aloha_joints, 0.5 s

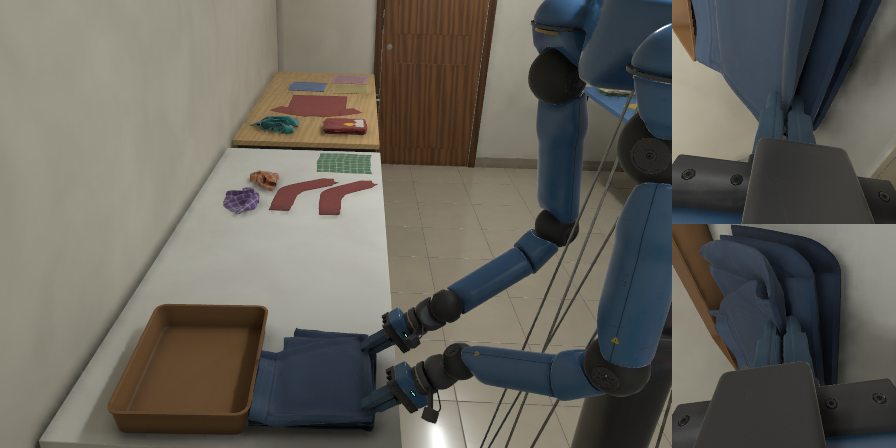R joints -19 -19 83 -54 -20 155, 440 -154 48, 81 0 -58, -58 1 -81, 7. L joints -44 -10 76 -63 -39 -5, 442 41 50, 82 0 -58, -58 1 -82, 8. Torso joints 842. Base. Camera 514 950 950, 1 -89 -45, -100 -2 2
[-0.768, -0.167, 1.319, -1.097, -0.689, -0.092, 0.08, -0.337, -0.324, 1.445, -0.949, -0.342, 2.708, 0.07, 0.842, 0.000, 0.000, 0.000]

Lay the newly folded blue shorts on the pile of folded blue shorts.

[-0.750, -0.164, 1.330, -1.066, -0.682, -0.137, 0.24, -0.325, -0.320, 1.454, -0.895, -0.339, 2.649, 0.32, 0.841, 0.000, 0.000, 0.000]
